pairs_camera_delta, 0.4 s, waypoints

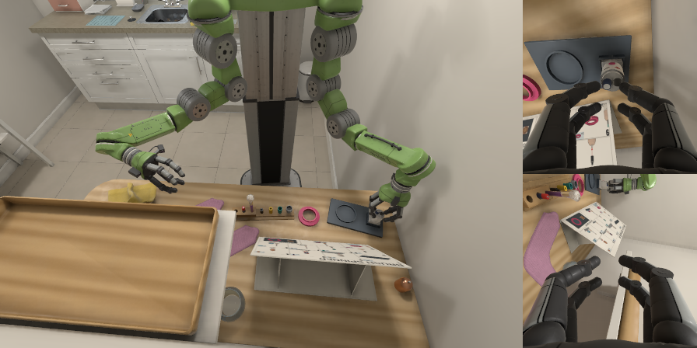R -266 24 733, 87 48 -8, 26 -59 -76, 25, tips 18 -21 146, 18 21 147, -18 20 147, -18 -21 146. L 443 147 866, -5 70 71, 92 30 -23, 26, tips 18 21 147, 18 -21 147, -18 -21 147, -18 20 146. Base. Camera 1706, -3 -59 -81

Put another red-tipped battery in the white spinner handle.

R: position x=+0 y=+0 z=+0 grip=-1 thumb thumb_x=+0 thumb_y=+1 thumb_z=+0 index index_x=+0 index_y=+1 index_z=+0 middle middle_x=+0 middle_y=+0 middle_z=+0 ring ring_x=+0 ring_y=+1 ring_z=+0 | L: position x=-10 y=-13 z=-20 rotation rx=+0.0 ry=+0.1 rz=+0.2 thumb thumb_x=+0 thumb_y=+1 thumb_z=+0 index index_x=+0 index_y=+0 index_z=+0 middle middle_x=+0 middle_y=-1 middle_z=+0 ring ring_x=+0 ring_y=+0 ring_z=+0 | base forward=+0 left=+0 turn_left=+0.0
